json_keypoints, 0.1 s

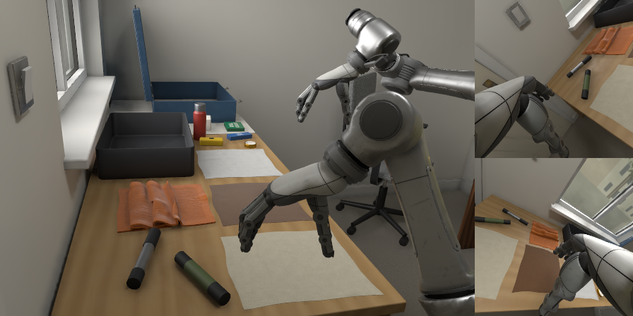R 566 -246 291, 0 0 -100, 100 0 0, 104, tips 9 -10 133, 25 112 135, 7 113 135, -11 113 131. L 634 244 217, 0 0 -100, -100 0 0, 104, tips 9 10 133, 25 -112 135, 6 -113 135, -11 -113 131. Base. Camera 643 766 551, 14 -92 -36, -99 -16 5
{"right": {"points": [566.7, -245.7, 410.9, 504.6, -245.6, 291.1, 628.3, -245.5, 290.8], "thumb": [8.8, -9.9, 133.1], "index": [24.9, 112.2, 134.9], "middle": [6.5, 112.7, 135.3], "ring": [-11.4, 113.1, 131.4]}, "left": {"points": [634.1, 244.0, 336.8, 572.1, 244.0, 216.9, 695.8, 244.0, 216.7], "thumb": [8.8, 9.9, 133.1], "index": [24.9, -112.5, 134.8], "middle": [6.5, -112.5, 135.3], "ring": [-11.4, -113.3, 131.3]}, "base": [0.0, 0.0, 0.000]}

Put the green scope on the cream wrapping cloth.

{"right": {"points": [567.6, -246.0, 410.3, 505.6, -246.0, 290.4, 629.3, -245.9, 290.2]}, "left": {"points": [635.1, 243.5, 336.3, 573.0, 243.6, 216.4, 696.7, 243.6, 216.1]}, "base": [-6.1, -56.6, 0.086]}
